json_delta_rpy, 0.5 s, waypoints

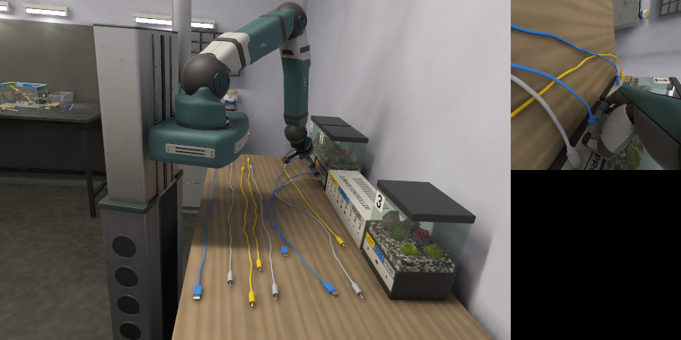R 385 453 35, 65 2 -76, -19 97 -13, 4, tips 20 32 108, 19 58 109, 7 45 63. Base. Camera 277 -789 491, -10 93 -35, 99 13 8

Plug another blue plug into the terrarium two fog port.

{"arm": {"position": {"x": 3.3, "y": -0.8, "z": -1.2}, "rotation": {"roll": 2.3, "pitch": -0.5, "yaw": -1.2}, "grip": 0.00, "thumb": {"thumb_x": -2.3, "thumb_y": 22.0, "thumb_z": -15.0}, "index": {"index_x": 6.1, "index_y": -25.5, "index_z": -20.0}, "middle": {"middle_x": 0.0, "middle_y": -0.1, "middle_z": -0.8}}, "base": {"forward": 0.1, "left": 0.0, "turn_left": 0.0}}
